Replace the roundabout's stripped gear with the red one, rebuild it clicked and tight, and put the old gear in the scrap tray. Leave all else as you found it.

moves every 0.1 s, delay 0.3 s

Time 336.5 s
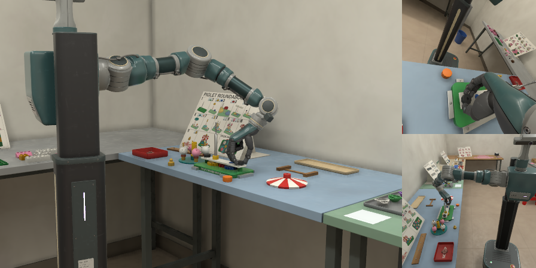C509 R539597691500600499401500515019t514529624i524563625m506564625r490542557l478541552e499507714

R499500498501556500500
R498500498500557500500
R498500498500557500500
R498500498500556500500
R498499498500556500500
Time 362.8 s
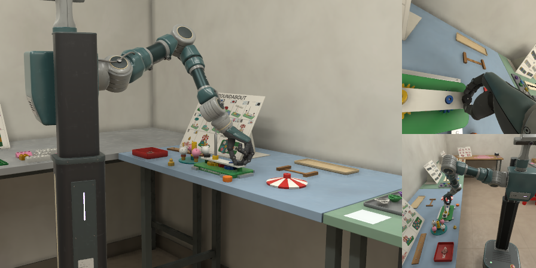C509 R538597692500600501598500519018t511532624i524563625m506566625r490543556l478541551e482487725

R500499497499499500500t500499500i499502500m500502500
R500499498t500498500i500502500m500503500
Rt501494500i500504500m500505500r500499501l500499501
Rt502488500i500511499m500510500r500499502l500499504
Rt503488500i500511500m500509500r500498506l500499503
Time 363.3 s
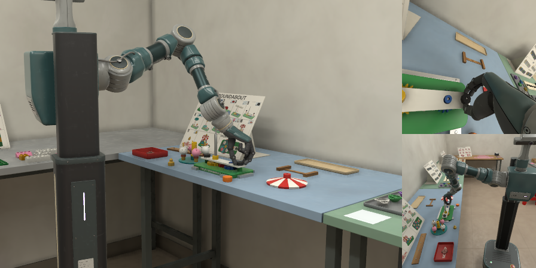C509 R539597691500600500598500519024t511529624i524567626m507568626r490543556l478541551e482487725

Rt503492500m499506500r500499504l501499506
Rt502496500r500499506l501499504
Rr500499505l501499504
Rr500499503l500500502
Rr500500502
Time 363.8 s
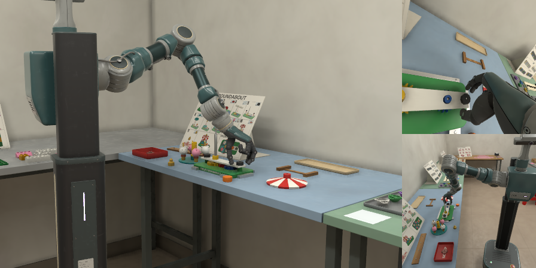C509 R539597691500600500598500520048t514515624i524578626m506579626r490541563l479539558e482487725

R499497499
R499488499
R499479498
R499480493500498500500
R499488486500495500500
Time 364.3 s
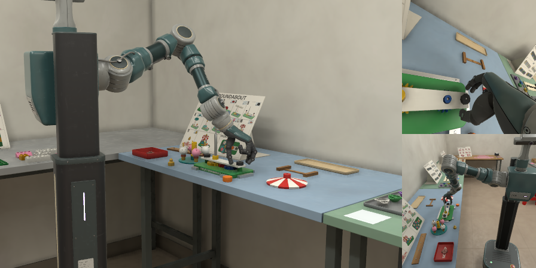C509 R539595691500600500598500520049t514515624i524579626m506579626r490540566l478539560e481486725

R495501473500491500500
R489513463500488500500
R480520460500486500500
R474523464501486500500
R473519475501489500500
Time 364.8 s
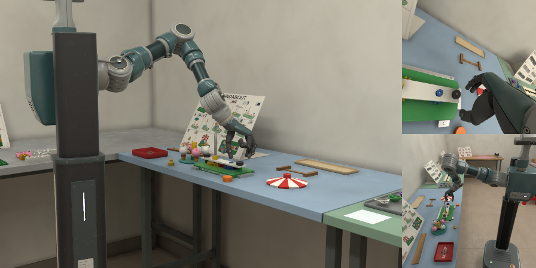C509 R536593679500600499594500534049t514515624i524579626m506579626r490540566l478539560e486488722

R478514484500492500500
R487507493500495500500
R494503498
hold
hold
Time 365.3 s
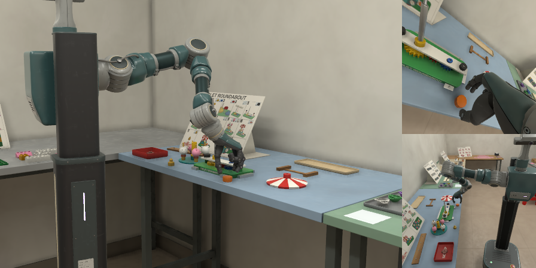C509 R526600669500600500588499548049t514515624i524579626m506579626r490540566l478539560e497500715

hold
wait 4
R500507501t501505501i500494500m500494500
R500513501t501505501
R501516501t500505500i500494500m500494500
R501513501t500505500i500494500m500494500
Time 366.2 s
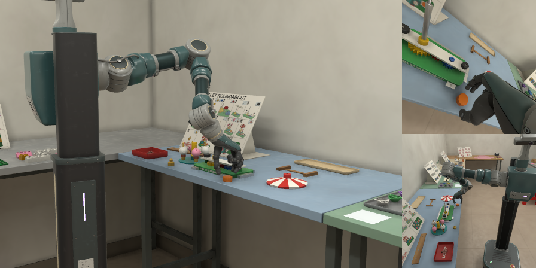C509 R526601670500600500588500548047t515516624i524577626m506578626r490540566l478539560e497501715

R500508500t500505500i500494500m500494500
Rt500505500i500494500m500494500
Rt500506500i500494500m500494500
Rt500502499i499494499m500494499
Rt500514496i499494498m500494497r500500499l501500499
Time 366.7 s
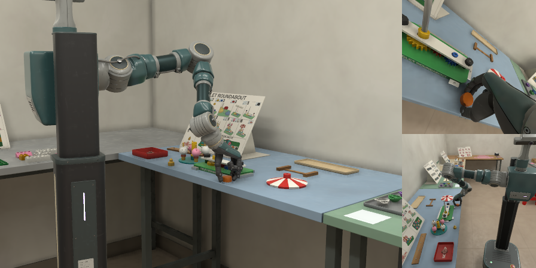C509 R526607670500600500588500548030t515523625i524567626m506568626r490540566l478539560e499503712

R499500500t502527491i498489496m500490495r500500497l501500497
R499499500t503538486i498485495m499486493
R499495500t504535487i497484494m499485493r500500497l501500497
R499485500500499500500m499484493r500500497
R499474502500497500500i497483494r500500497l500500498
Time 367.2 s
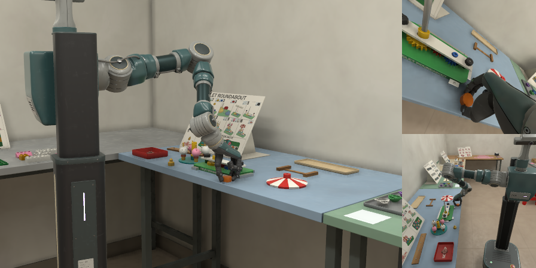C509 R526607670500600500588500548025t515525624i524565625m506566625r490540564l479539557e499503712

R501468512500492500500r500500497l500500498
R503467524500488500500
R505473536500486500500t503534487r500501497l500501498
R506480545500485500500
R508489549500489500500
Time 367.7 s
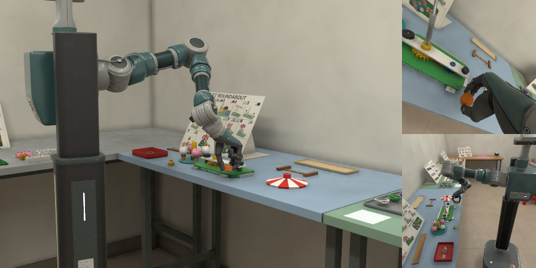C509 R527594675500600500582500557025t515525624i524565625m505565625r490540559l479539554e493496719

R508495547500495500500r499501499l500501499
R505503535
R502508521
R501507508r500501499l500501499
hold
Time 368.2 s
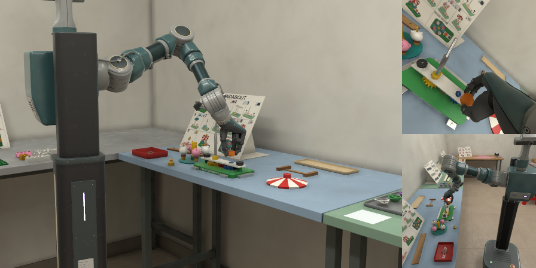C509 R531590699500600500572500569025t515525624i524565625m505565625r490542557l478541552e480486726

R499499499
hold
R499500500
R499505500
R499510500
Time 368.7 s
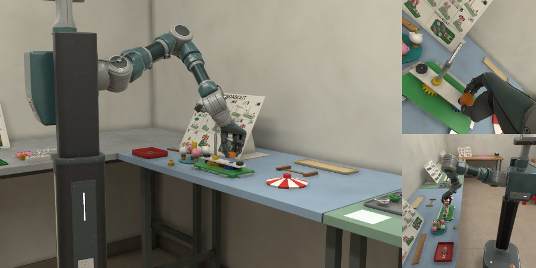C509 R531592701500600500572500569025t515525624i524565625m505565625r490542556l478542551e480486726

R499511499
R499509499
R499506500
R499505500
R499505499
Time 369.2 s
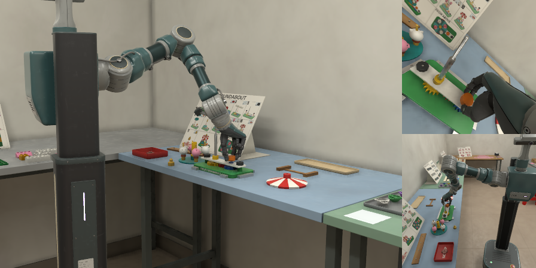C509 R531596701500600500572500569025t515525624i524565625m505565625r490542556l478542551e483488725

R499507499
R500510499
R500512499
hold
hold
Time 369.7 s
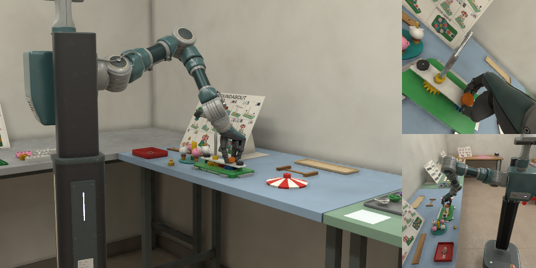C509 R531597701501600500572499569025t515525624i524564625m505565624r490542556l478542551e484489725

hold
R498505498
R498499498
R498494499
R498491499
R497491498
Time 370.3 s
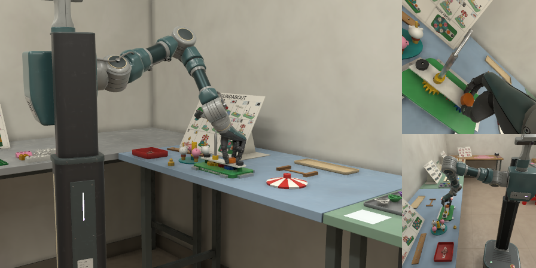C509 R532598701500600500572500569025t515525624i524564625m505565625r490542556l478542551e484489725

hold
hold
R498501499
R499505499
R499505499
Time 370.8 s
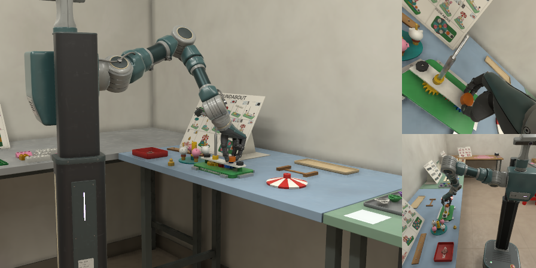C509 R531596701500600500572500569025t514526624i524565625m505566625r490542556l478542551e482488725

hold
hold
hold
Rt503525492i498487496m500487495
Rt501509498i499495499m500495498
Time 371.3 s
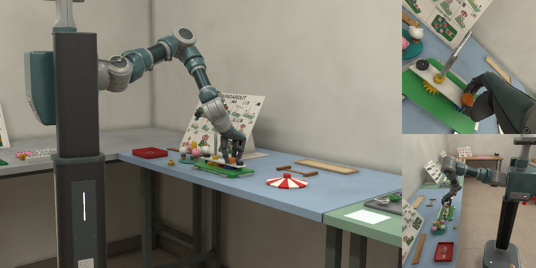C509 R531597701500600500572500569025t514526624i524565625m505566625r490542556l478542551e483489725

Rt500499500i500501500m500501500
Rt500499500i500501500m500501500
Rt500499500i500501500m500501500
Rt500498500i500502500m500502500
Rt500495500i500505500m500505500r500499501l500499501
Rt501494500i500507500m501508500r500497503l500500503
Rt501497500i500505500m501505500r500499506l500499504
Rm501501500r500499505l501498506
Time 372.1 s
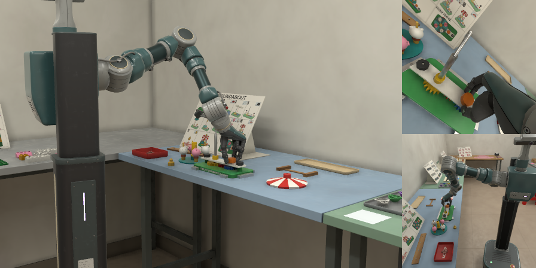C509 R531597701500600500572500569033t514522624i524570626m505571626r490542556l478542551e483489725

hold
Rr500500502l500500502
R499497499r500500502l500500502
R499487499r500500502
R499478500500498500500t500501500r500500502
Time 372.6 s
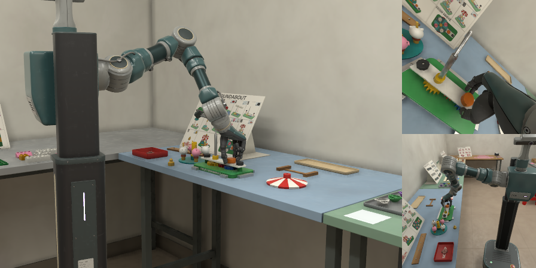C509 R531597701500600500572500569041t515519624i524575626m506575626r490540563l478540558e483489725

R499476505500491500500r500500502l501499501
R499478512500482500500
R498482525500469499500
R495485537500458499500
R491487545500452500500
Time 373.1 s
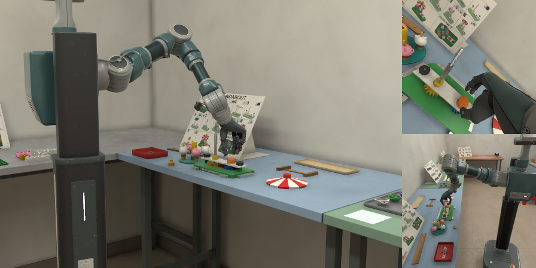C509 R531588703500600500563500578040t515519624i524575626m506574626r490540566l479539560e479485727

R486489546500450500500
R481492545500450500500
R478493544500450500500
R475495543500450500500
R471496540500453500500
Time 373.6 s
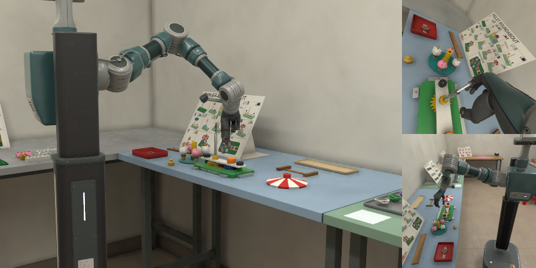C509 R526582726501600500483500599040t515519624i524575626m506574626r490540566l479539560e475484729

R467497538500468501500
R464499536501485501500
R461502532501495500500
R461505527
R469509518
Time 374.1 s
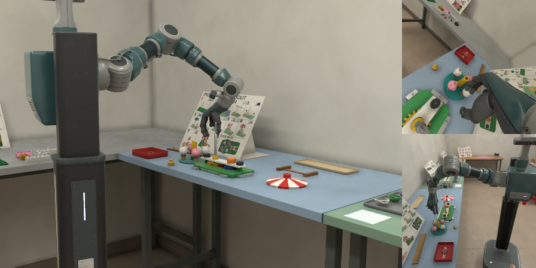C509 R510581748500600500425500566040t515519624i524575626m506574626r490540566l479539560e465484734

R479511510
R490508503
hold
hold
hold
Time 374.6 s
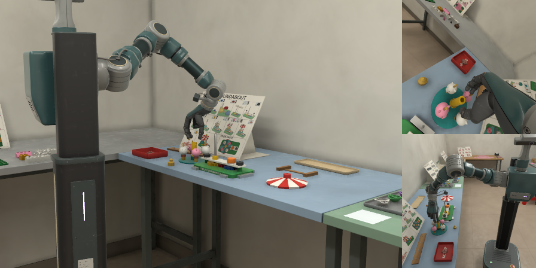C509 R496585757500600500425500566040t515519624i524575626m506574626r490540566l479539560e456483738

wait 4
R500498498
hold
hold
hold
R500506498500497500500t500505500i500494500m500494500
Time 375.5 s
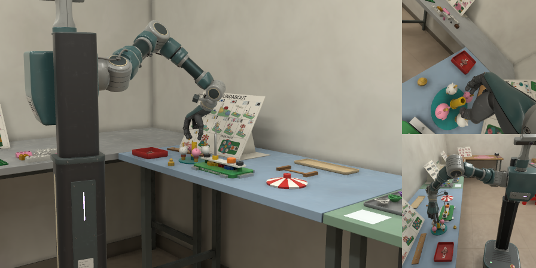C509 R497585757500600500425500566040t515519624i524575626m506574626r490540566l479539560e457483738

R500513498500494500500
R500516497500493500500t500505500i500493500m500494500
R500513497500493500500t500504500i500493500m500494500
R500507498t500504500i500493500m500494500
Rt500504500i499493500m500494500
Rt500504500i499493500m500494500
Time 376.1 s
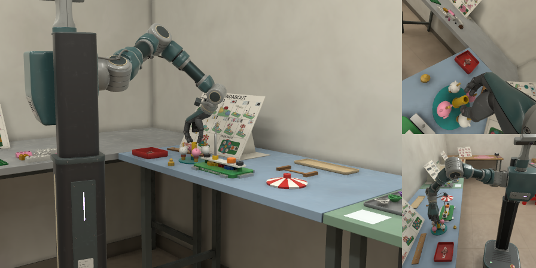C509 R497590756500600500420500560028t515525624i524567626m506568626r490540566l479539560e459487738

Rt500505500i500498499m500494499
R500499498t499500500m500494499
Rt500509498i499493498m500496498r500500499l500500499
Rt501518494i498489497m500492496r500500497l500500497
Rt502519494l501500497
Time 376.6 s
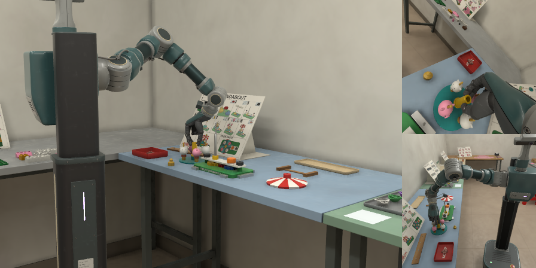C509 R497591756500600500418500558016t515529625i524560626m506560626r490540566l479539560e460488739

R499498499t502519494i498490497m499492496r500500497
R499496499r500500497l501501497
hold
Rm500491496r500500497l500500498
Rt502519494i498489496r500501497l500500498
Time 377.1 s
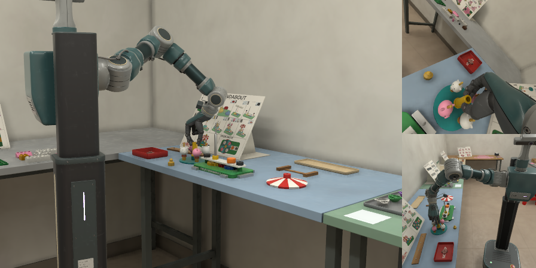C509 R497591756500600500418500558014t515530624i524558626m506559626r490540563l479539557e460487738

hold
Rt502520493r500501498l500501498
Ri498489496r500501498l500501498
R499497498t502521493i498488496m499490496
R500489498m499490495r499501499l500501499
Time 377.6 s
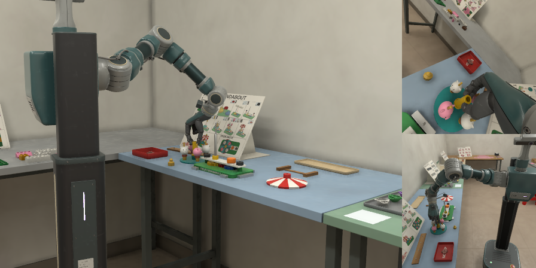C509 R497590756500600500418500558014t515530624i524558626m507559626r490541558l479540553e459487738

R501479499500502500500t502522493m499489495r499501499
R508469498500507500500r499502499l500501499
R517463496500511500500t504525491i497488495m499488494
R524460491500514500500
R528460489501515500500i497487495
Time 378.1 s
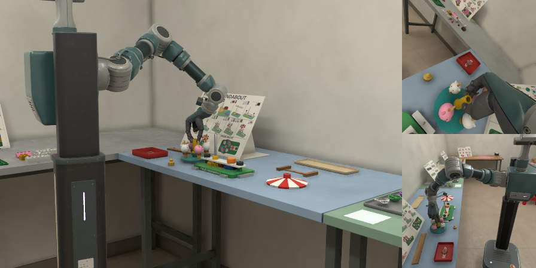C509 R498585756500600500420500560013t515530624i524557626m506559626r490542556l478541551e457483737

R529460486501516500500
R529461484500516500500
R527462481500516500500
R526462478500515500500
R524463475500515500500
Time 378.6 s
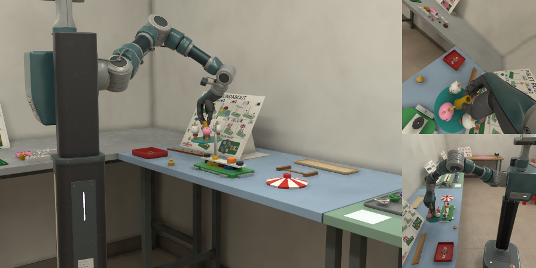C509 R511564751500600500438500579013t515530624i524557626m506559626r489543556l478542551e459475732

R522465474500515500500
R516472477500512500500
R510480482500509500500
R505489490
hold
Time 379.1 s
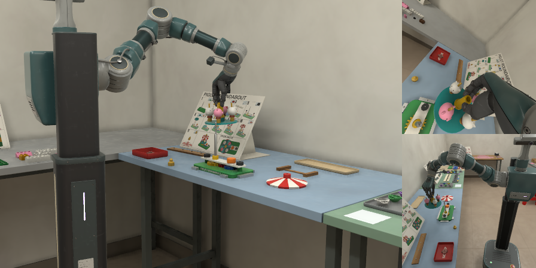C509 R524545740500600501462499593013t515530624i524557626m506559626r489543556l478542551e462468727

hold
hold
R499499498
hold
R498499496
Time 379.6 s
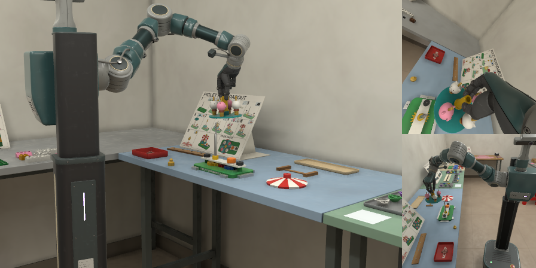C509 R527542737500600500468500595013t515530624i524557626m506559626r489543556l478542551e462468726

R494499487
R489499477500501502500
R485499469501501503500
R484499466501500503500
R485500469501500502500
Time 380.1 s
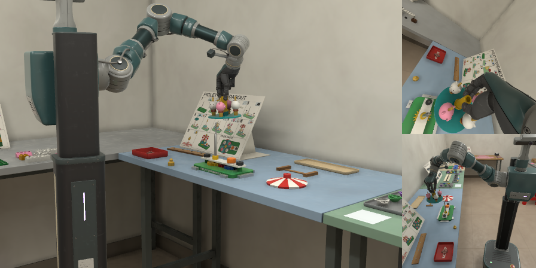C509 R524542732499600500468499595013t515530624i524557626m506559626r489543556l478542551e461467726

R488503476501500502500
R493506486
R498508494t504524491i497486494m500489495
R499509498
R499509499
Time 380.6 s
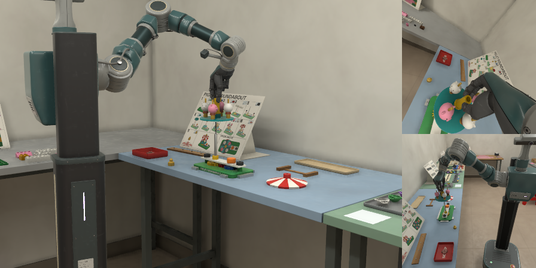C509 R518544719495600503468496595013t515530624i524557626m506559626r489543556l478542551e462464723

R499505499
hold
hold
R499507500
R499516501
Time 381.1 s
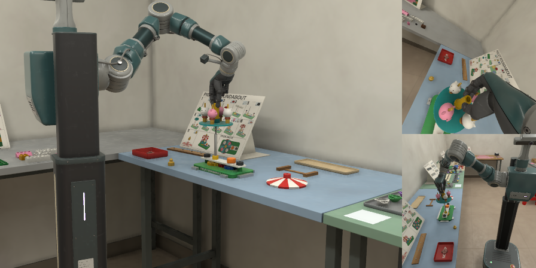C509 R518547719495600502468496595013t515530624i523557626m507559626r489543556l478542551e464466724

R499520500
R499518499
R499510498
hold
R499499499
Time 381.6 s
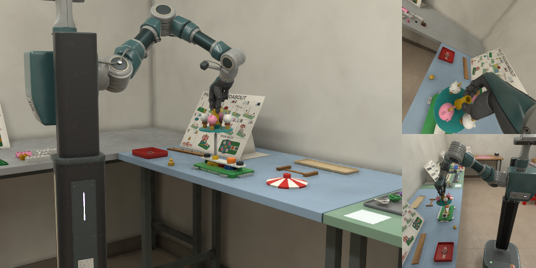C509 R517555719495600502468496595013t515530624i523557626m507559626r489543556l478542551e466468724

hold
hold
R500501499
R499504499500500499500
R499505499
R499504499
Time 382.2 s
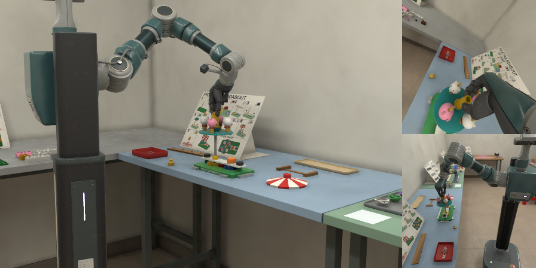C509 R517556719495600502468496595013t515530624i523557626m507559626r489543556l478542551e467469724

R500502498
hold
R499499499
hold
hold
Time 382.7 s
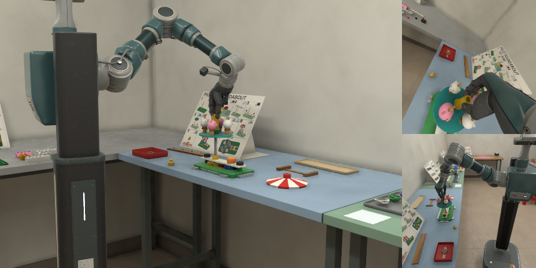C509 R518558719496600502468497595013t515530624i523557626m507559626r489543556l478542551e468469724

hold
R499511499t506533486i497481491m498484492
R499523499t506535485i496480491m498483492
R500531499t507536483m499482491
R500532499t505534484i492487494m502479489
R500529500
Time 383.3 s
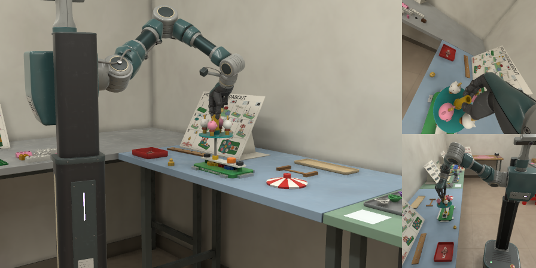C509 R517561719496600502468497595008t516532624i528552624m504559626r489543556l478542551e469471725

R501523502t497528487i493488494
R501516502t495527487i493485493
R500512502t494525488i495483492m504482491
R501510502t494523489m505480490
R502509502t492524488i495486492m502479489
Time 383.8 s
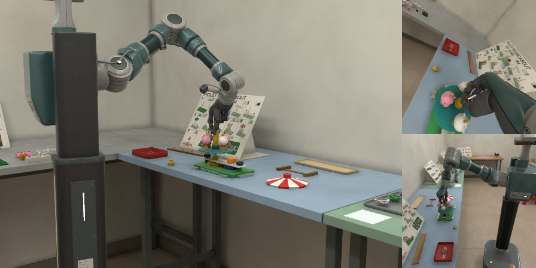C509 R517575718495600502468496595000t523541622i523552624m500559626r489543556l478542551e476477724

R503510501i498490494m498475486
R505511501t498528485i498492495m500480489
R505510500
R504509500
hold
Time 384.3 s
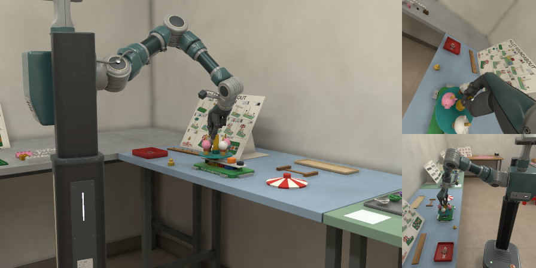C509 R516579719495600503468496595000t523538623i524545622m505558625r489543556l478542551e477478724

Ri495490496
R504505498m498483493
R504501498i495488495
R504496497t494529486i496486494
R504494497i497486493
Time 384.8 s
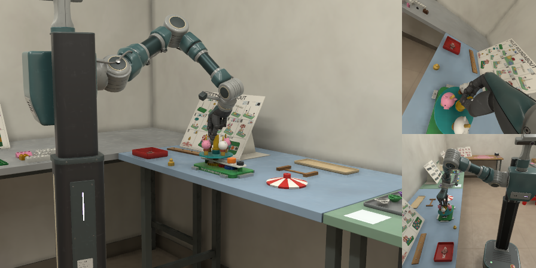C509 R516580720495600503468496595000t526540622i524549624m507555623r489543556l478542551e478479724

R504493497i497485492
R503493496
hold
R502495496t493524487
hold
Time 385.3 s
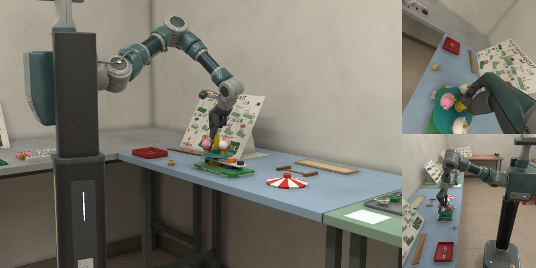C509 R517578720496600503468496595000t527544621i523551625m508555625r489543556l478542551e477477724

hold
hold
R503501497t493526486i495483492m496482490
R503505497t493528484i495481491m496480489
R503507496
R503510496i494481491
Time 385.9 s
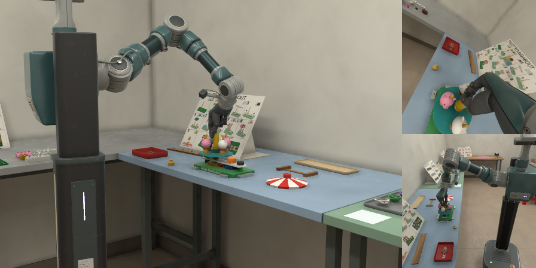C509 R517578720496600503468496595000t529544621i524551625m508554625r489543556l478542551e477477724

R503511495t492527485
R503514495
hold
hold
hold
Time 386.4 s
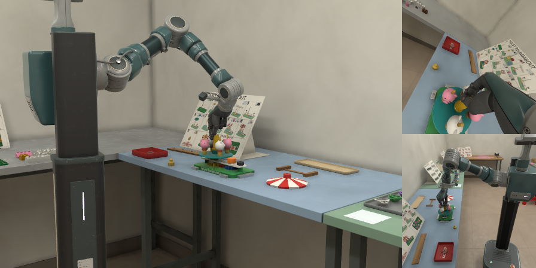C509 R516580720496600504468495595000t530546620i524551626m506552623r489543556l478542551e478479724

R503502494
R503496494
R503493495i494480490
R502492495499500500500m499482490
R502493495
R503493495
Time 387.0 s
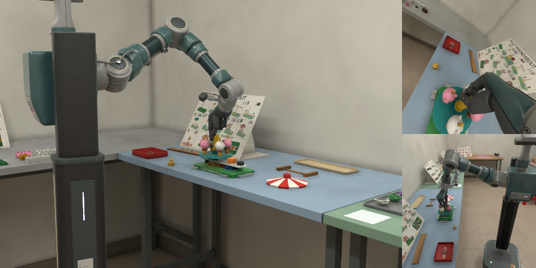C509 R517580720496600503468496595000t530546620i524551626m506552624r489543556l478542551e477478724

hold
hold
R502497495
hold
R502498495
